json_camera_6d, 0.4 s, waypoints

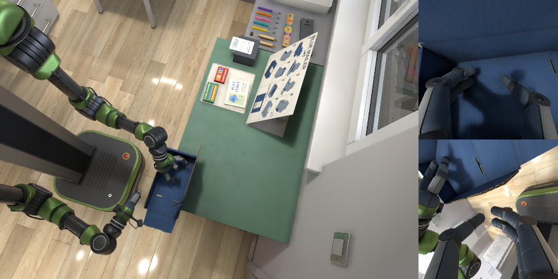R -310 238 1146, 18 -45 87, -55 69 47, 10, tips 0 -14 146, 12 13 147, -12 13 147. L -127 151 1217, 55 44 71, -47 87 -17, 44, tips 0 30 144, 12 -30 147, -12 -33 145. Base. Camera 1995, 3 -29 -96
{"right": {"position": [-0.310, 0.238, 1.146], "rotation": [0.817, 0.565, 0.118, -0.547, 0.692, 0.471], "gripper": 0.010, "thumb": [0.000, -0.014, 0.146], "index": [0.012, 0.013, 0.147], "middle": [-0.012, 0.013, 0.147]}, "left": {"position": [-0.127, 0.151, 1.217], "rotation": [0.693, 0.239, -0.680, -0.469, 0.866, -0.174], "gripper": 0.044, "thumb": [0.000, 0.030, 0.144], "index": [0.012, -0.030, 0.147], "middle": [-0.012, -0.033, 0.145]}, "base": [0.000, 0.000, 0.000]}

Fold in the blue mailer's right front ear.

{"right": {"position": [-0.279, 0.282, 1.146], "rotation": [0.812, 0.571, 0.116, -0.551, 0.688, 0.472], "gripper": 0.010, "thumb": [0.000, -0.014, 0.146], "index": [0.012, 0.013, 0.147], "middle": [-0.012, 0.013, 0.147]}, "left": {"position": [-0.129, 0.154, 1.232], "rotation": [0.704, 0.249, -0.666, -0.469, 0.866, -0.173], "gripper": 0.042, "thumb": [0.000, 0.030, 0.145], "index": [0.012, -0.029, 0.147], "middle": [-0.012, -0.030, 0.146]}, "base": [0.000, 0.000, 0.000]}
